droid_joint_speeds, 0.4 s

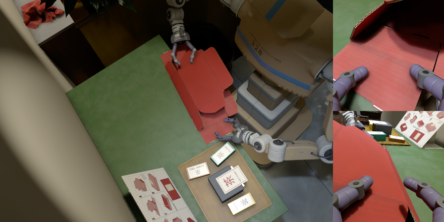R joints -33 44 35 112 -64 31 111, 292 -318 976, 52 82 -25, 85 -50 12, 42, tips 0 -30 145, 0 29 147. L joints 33 31 -55 96 -42 -6 128, 378 14 875, 19 -84 -51, -98 -22 0, 58, tips 0 38 146, 0 -37 147. Torso joints 539. Base. Camera 737 372 2549, -13 -34 -93, -73 66 -14

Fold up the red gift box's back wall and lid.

[0.32, 0.11, 0.03, 0.02, 0.18, -0.02, -0.18, 0.66, 0.000, 0.000, 0.003, 0.000, 0.000, 0.000, 0.00, 0.00, 0.00, 0.00, 0.00, 0.00, 0.00, 0.54, 0.000, 0.000, 0.000, 0.000, 0.000, 0.000, 0.000, 0.000, 0.000, 0.000]
